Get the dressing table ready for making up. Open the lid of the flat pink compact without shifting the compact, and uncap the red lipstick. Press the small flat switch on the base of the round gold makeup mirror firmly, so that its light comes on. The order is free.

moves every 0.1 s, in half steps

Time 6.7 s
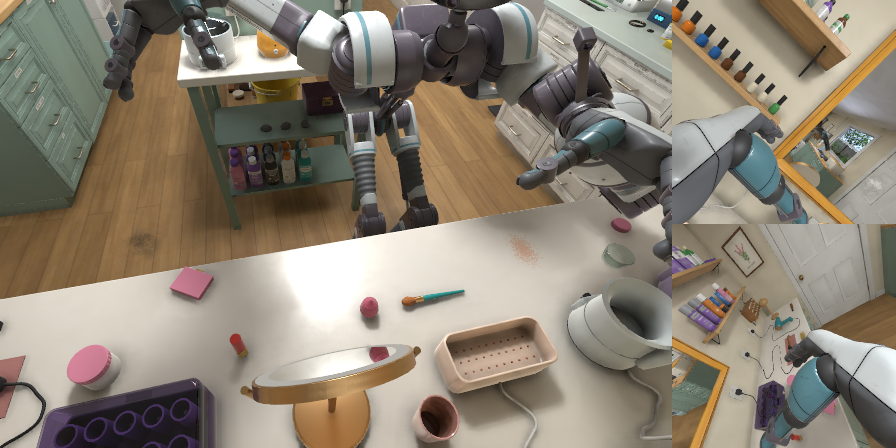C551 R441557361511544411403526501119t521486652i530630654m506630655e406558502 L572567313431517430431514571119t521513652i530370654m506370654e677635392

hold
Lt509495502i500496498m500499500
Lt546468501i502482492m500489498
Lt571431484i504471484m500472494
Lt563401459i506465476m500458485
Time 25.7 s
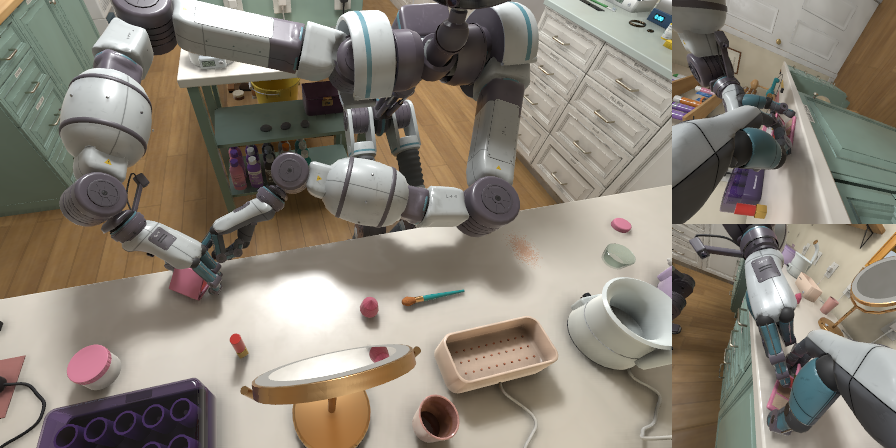C551 R423667347500600500594500467072t522514653i530604655m506610654e394576456 L444666351494577437594525522000t544404617i540364650m507450580e586642379

R500500500t501522498i500486499 L500506500
R500496500t501513499i500488499m500495500 L501514497
R500488500t501505500i499493500m500500501 L500518496
R502480504t501498500i499498500m500503501 L501516497
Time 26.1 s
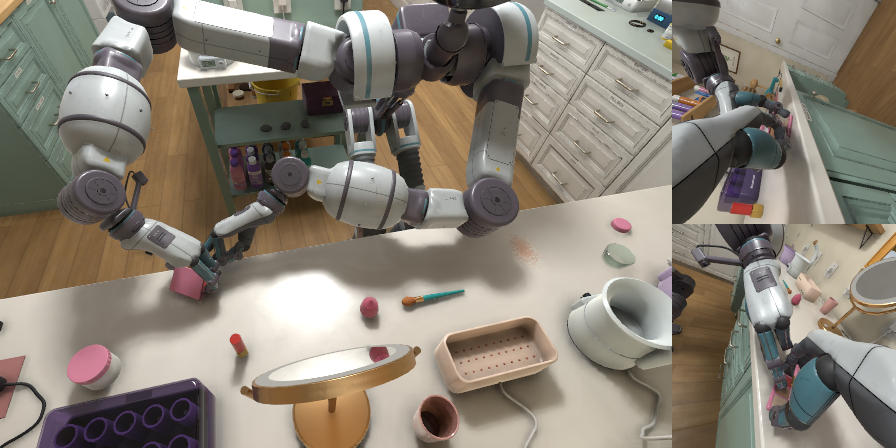C551 R423666347500600500594500467064t521519653i530601655m506605654e394575456 L444668350494577437594525522000t544404617i540364650m507450580e586643380

R504476509t500490500i500508500m500505500 L500512500
R504472513t500494500i500503500m500496500 L500510500
R508474512t500495500i500503500m500498500 Li501500499
R516482510t500495500i501504500m500501500e501496511
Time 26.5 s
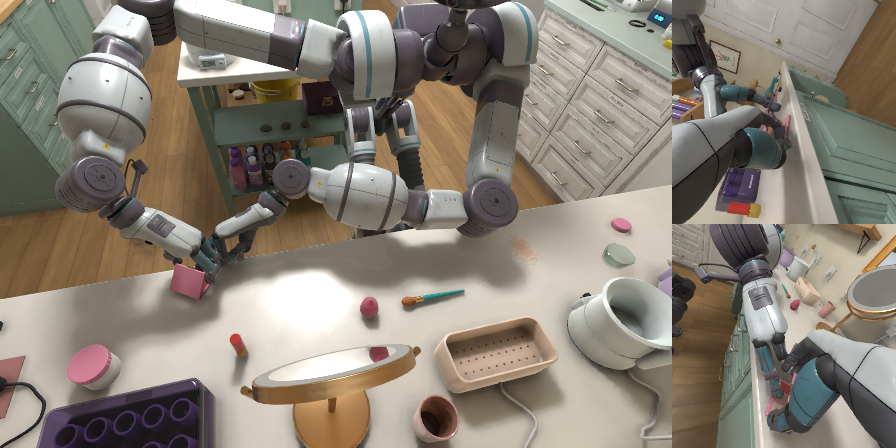C551 R424660349500600500594500466072t521512653i529603655m506605655e395572459 L444670351494577437594525522000t544404617i539363649m507450580e587645380

R522490505t500493500i501508500m500506500 Lm501500500
R527496500t500495500i502509500m500505500
R525498497i502510499m500502500 Li501502501
R522500494i503508499 Lm500499502
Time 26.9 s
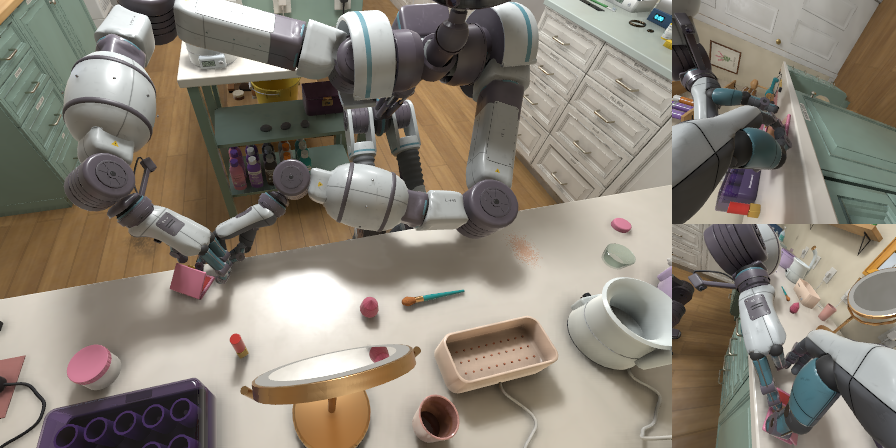C551 R429659349500600500594500466085t521506653i530613654m506610655e395572460 L444670350494577436594526522000t544404617i540363649m508450580e587645380

R511500495 Lm500499502
Ri500498500 Li501502501m500500501
Ri499496500
Lm500500499
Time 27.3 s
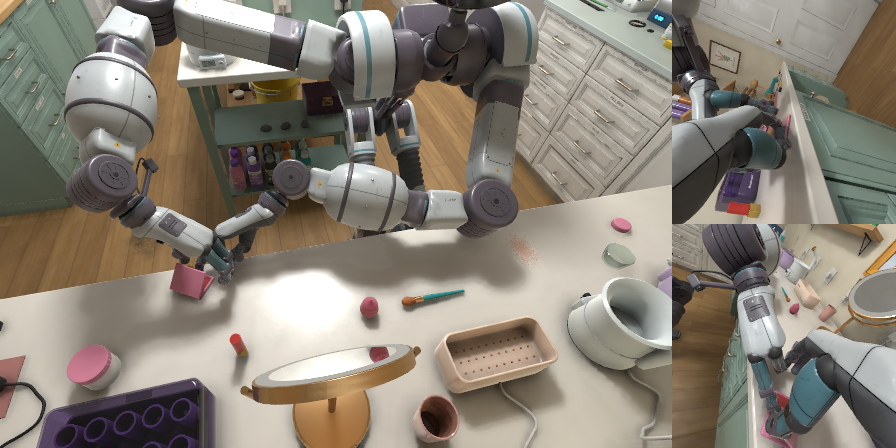C551 R430659349500600500594500467085t521506653i530612654m506610655e395572459 L444670350494577437594526522000t544404617i540363649m508450581e587645380

R502500499
R500500496 L499506498
R497498488 L499508498i501502501
R494494483 L501510497
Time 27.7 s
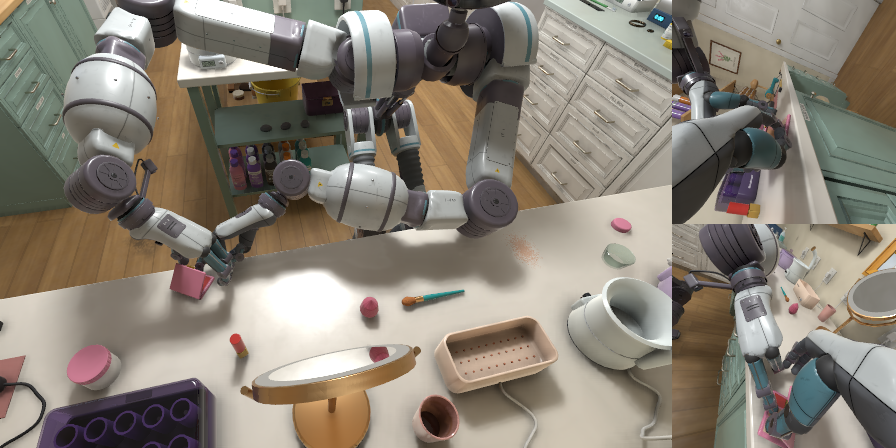C551 R430658347500600500594500467085t522506653i530611654m506610655e395573458 L444670350493577437594526522000t544404617i539363649m508450580e587645380

R493488481
R492486479 Li502503501
R491488478 Li502504501
R491492473
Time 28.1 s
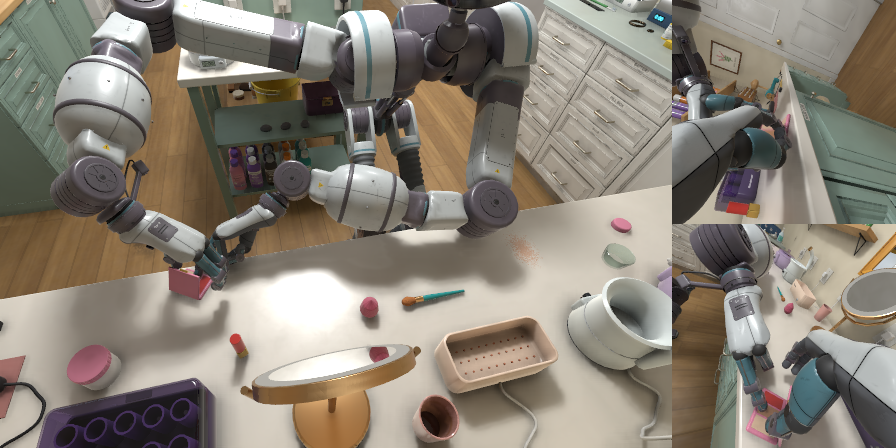C551 R428655343500600500594500467084t522506653i530611654m506610655e395575455 L444670350493577437594526522000t544404617i539362649m508450580e587646380

R490496469 Li503504502
R489500468 Li503505502
R489504468
R489504472
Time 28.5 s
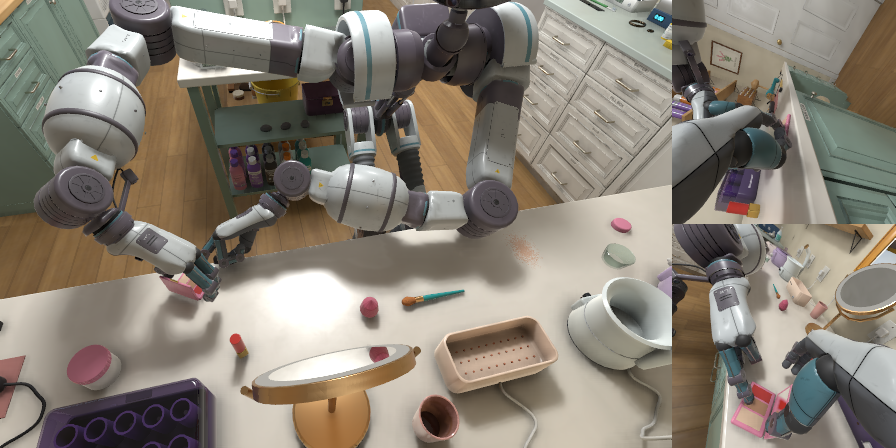C551 R426655336500600500594500467084t522506653i530611654m506610655e394579450 L444670350493577436594527522000t544404617i540363649m508450580e587646380

R490506474
R491506478 Li503505502
R496506482
R497500490 L500498500i502506502
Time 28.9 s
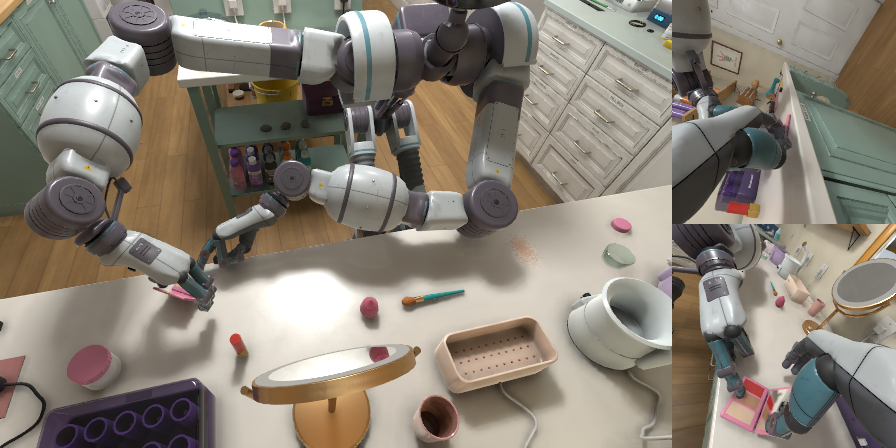C551 R424656332500600500594500467084t522506653i530611654m506610655e394583445 L444670350493577436594527522000t544404617i540363650m508450580e587646380

R501492502 L502484504
R504480513e499492516 L503470516e496474491
R506468522 L507460532i500501500e497472490
R506458522 L509450547i499497499
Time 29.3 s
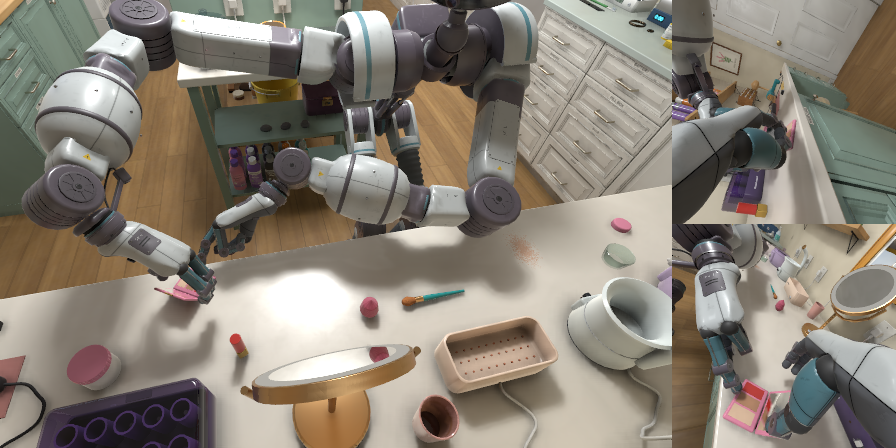C551 R425652334500600500594500467084t522506653i530611654m506610655e394581448 L445665354494577437594525522000t544404617i542369651m508450580e587642379

R506454517 L513444558i498496499
R504464509 L511458546
R502484504 L504482522i499498499
hold
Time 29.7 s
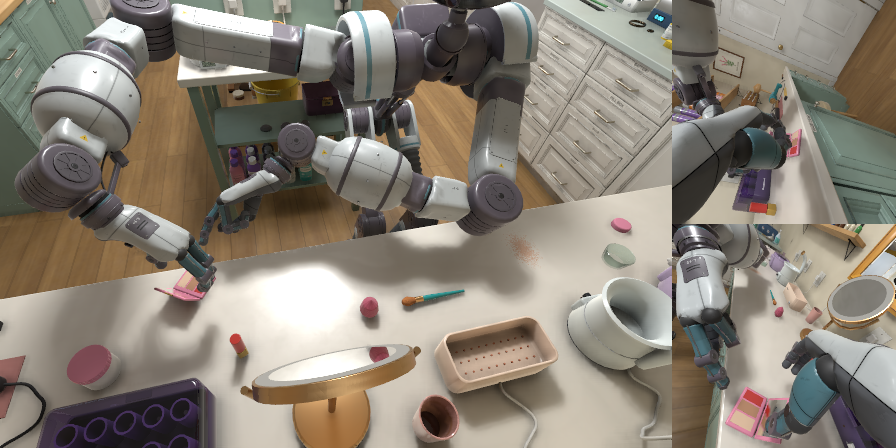C551 R426645337500600500594500467084t522506653i530611654m506610655e394578451 L447656363494577437594525522000t544404617i540364650m508450580e586640378

L499502498
hold
hold
hold
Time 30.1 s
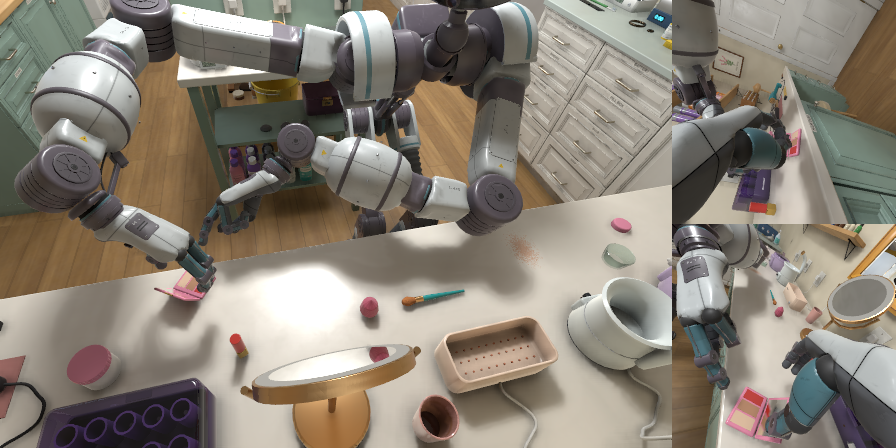C551 R426645337500600500594500467084t522506653i530611654m506610655e394578451 L447656363494577437594525522000t544404617i540364649m508450580e586640378

Lt500510512i497501501m500500501
Lt495538531i490503502m500499505
Lt489571537i486505503m500498509
Lt483587525i489506503m501499508
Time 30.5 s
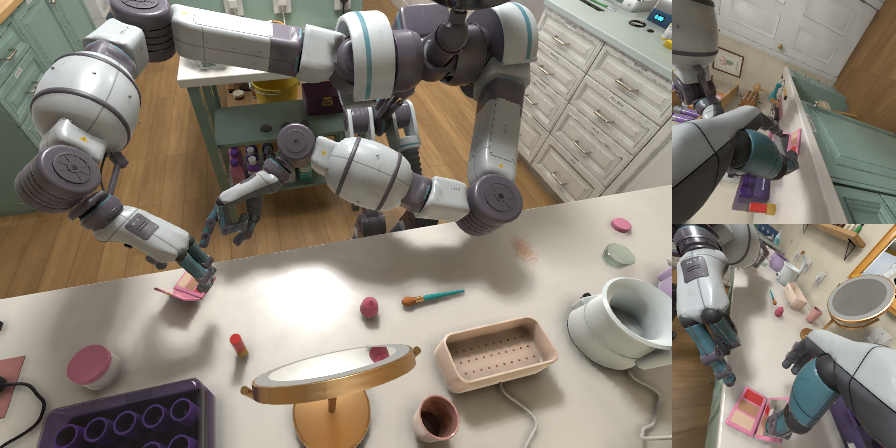C551 R426645337500600500594500467084t522506653i530611654m506610655e394578451 L447656362494577437594525522025t538453652i528367652m508449587e586640378

Lt484569508i492504502m501498507
Lt487544496i495503501m500497505
Lt493521495
hold
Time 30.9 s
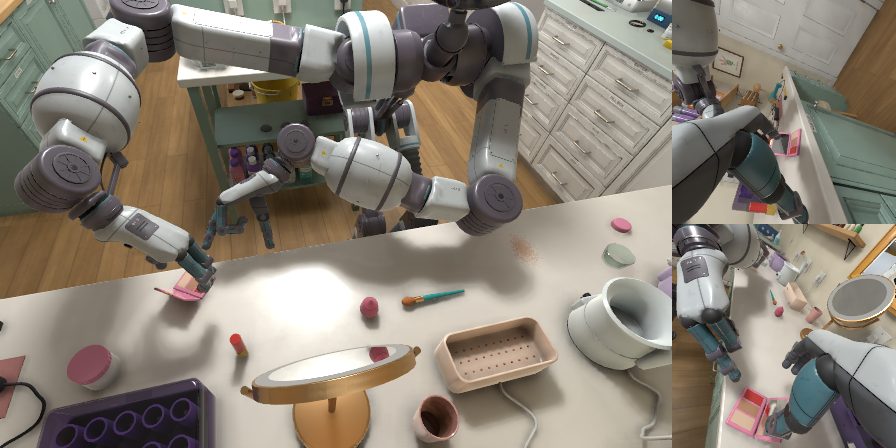C551 R426645337500600500594500467084t522506653i530611654m506610655e394578451 L447656362494577437594525522083t522512653i522371653m508446593e586640378

hold
Rt500497500i499503501m500492498
Rt500491501i496510501m500468486
Rt500485500i493515500m501453464
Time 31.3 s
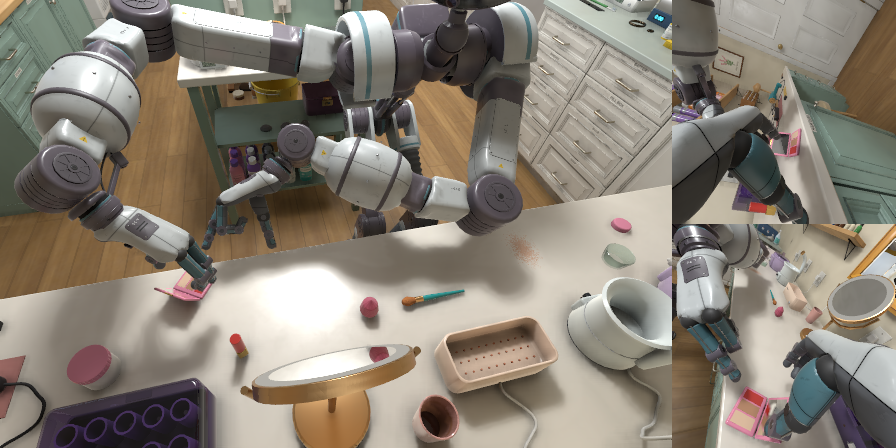C551 R426645337500600500594500467084t521502654i529615655m506598651e394578451 L447656362494577437594525522085t522514652i522371653m508445593e586640378

Rt500484499i493514498m503456451
Rm501476459
Rm500492477
Rm501497491
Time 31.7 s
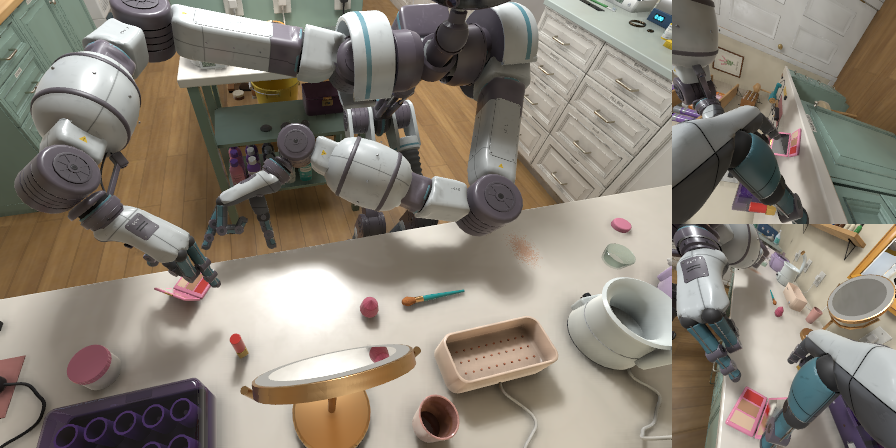C551 R426645337500600500594500467085t521487652i522629653m508555598e394578451 L447656362494577437594525522085t522514652i522371653m508445593e586640378

Rm501500494
hold
R501496493502498499500t500507502i500498501 L502498499500502500500t499498501i499509502
R503490479505494496500t500510501i500495501m500500499 L505492497501510497500t499494502i499512502e517478489
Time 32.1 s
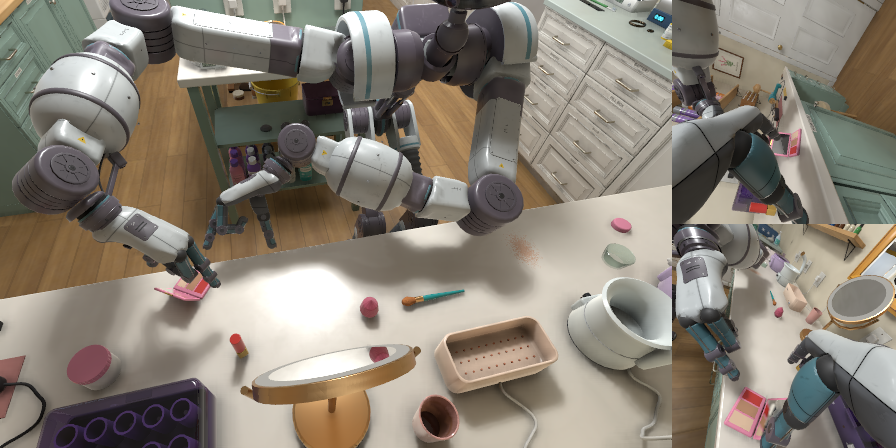C551 R426645336500600501595500468081t521490653i522628653m509555593e394579450 L448656363494577437595524520082t522513652i521376654m508445593e587640378

R507484459509492491500t500513501i500491502 L511488490502518495500t500491501i500514501e533444477
R516476441514490489500t500511500i500491501 L521486479501526493500t500489501i500511500e553430472
R522474431516492488500t500510500i500493499 L531484467501530493500t500490500i500510500e566440475
R529476431516496488500t500510500i500497498 L538484459501532493500t499490500i500510500e568450480
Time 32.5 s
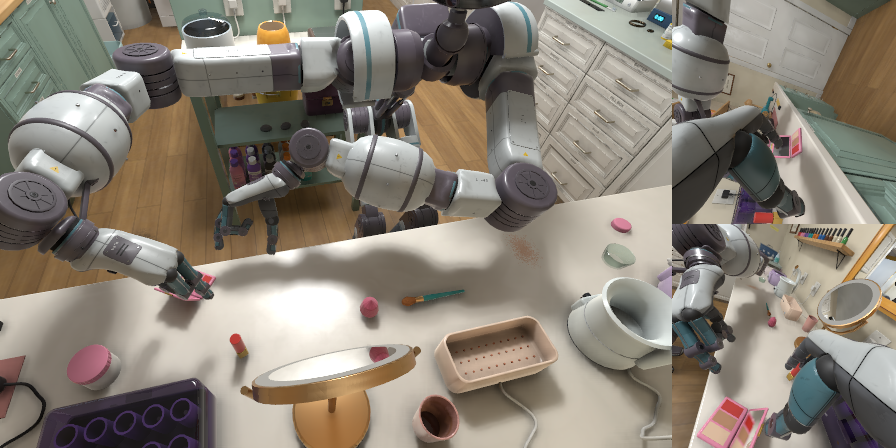C551 R430639323509599511596494474059t522504653i522613657m509554593e395597433 L452653358486578439598519502061t522500654i521391655m508445593e596627373

R532478433514498489500t500511500 L540484454501530493500t500490500i500511500
R536478432513502489500t500511500i499497499 L545486447498530492500t500490500i500511500
R542480431514506491500t500510500i499493500 L549490441497532493500t500490500i500511500
R543482433516508492500t500509500i500490500 L551494435495534494500t500490500i501511500
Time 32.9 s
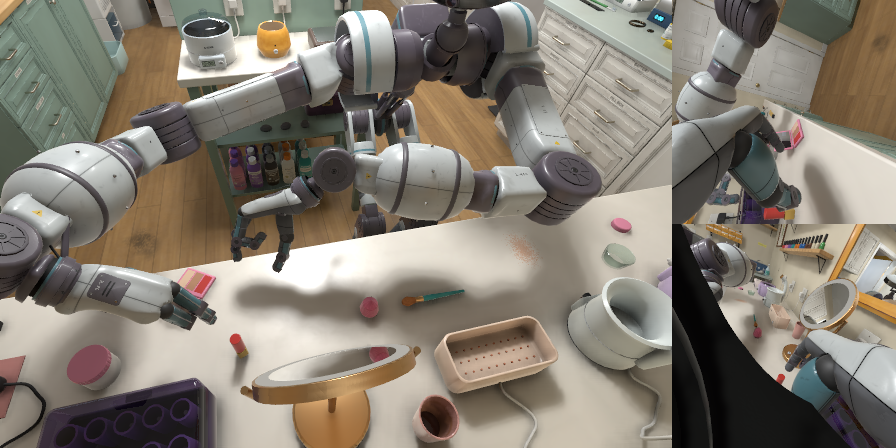C551 R438635309518596521595488470043t522517654i521607655m509554593e405618409 L461651347476577441597513478042t521487654i521405655m508445593e611617370

R543488437515512495500t500509500i500489500 L550496434495534494500t500491500i501510500
R537494444514516497500t500508500i500490500 L544498434493534495500t500490500i501506500
R531498454515518499500t500507500i500490500 L538502437490534494500t500490500i500504500
R526504461515520499500t500502500i501489500 L531508440490532494500t500490500
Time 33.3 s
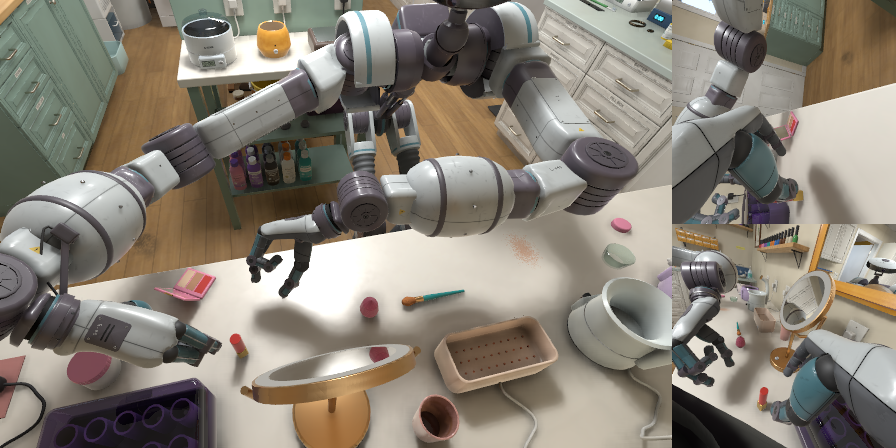C551 R446633298524592530590490458028t522526654i522594655m509554593e416622395 L470651333465575443589506454026t521476654i522413655m508445593e621608370

R517510467516522501500t500502500i501495500 L527514445491532495500t500493498i501510498m500500499e510524502
R509518478514522502500t500501499i500497499 L517520456490530498500t500500499i500501500m500501500e499548503
R505520487513522505500t501512498i501489498m500500497 L508518465490528498500t500499500m500500501e491550504
R498518496511518504500t500499500i500499500m499500500 L502518477493522499500t501492499i501505499m500500499e486540503
